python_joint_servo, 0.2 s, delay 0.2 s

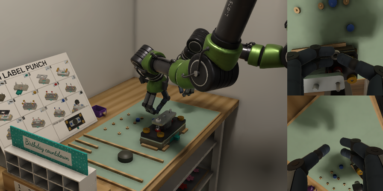R joints -5 -12 109 -24 -64 -141, 443 -233 111, 0 0 -100, -86 51 0, 19, tips 0 -19 145, 12 18 146, -12 17 146. L joints -27 13 75 39 -79 98, 474 -60 74, 0 0 -100, -24 -97 0, 4, tips 0 12 128, 12 -9 130, -12 -10 130. Torso joints 786. Base. Camera -111 1019 630, 48 -80 -37, -85 -52 2
right.servo_j([-0.079, -0.217, 1.902, -0.419, -1.117, -2.456])
right.gripper.move(0.019)
right.move_thumb(0.000, -0.019, 0.145)
right.move_index(0.012, 0.018, 0.146)
right.move_middle(-0.012, 0.017, 0.146)
left.servo_j([-0.477, 0.223, 1.304, 0.687, -1.384, 1.718])
left.gripper.move(0.004)
left.move_thumb(0.000, 0.012, 0.128)
left.move_index(0.012, -0.009, 0.130)
left.move_middle(-0.012, -0.010, 0.130)
torso.move(0.786)
base.move(0.000, 0.000, 0.000)

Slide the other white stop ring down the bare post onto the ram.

right.servo_j([-0.079, -0.216, 1.899, -0.420, -1.117, -2.456])
right.gripper.move(0.020)
left.servo_j([-0.544, 0.057, 1.687, 0.644, -1.472, 1.958])
left.gripper.move(0.000)
left.move_thumb(0.000, 0.008, 0.126)
left.move_index(0.012, -0.006, 0.128)
left.move_middle(-0.012, -0.008, 0.128)
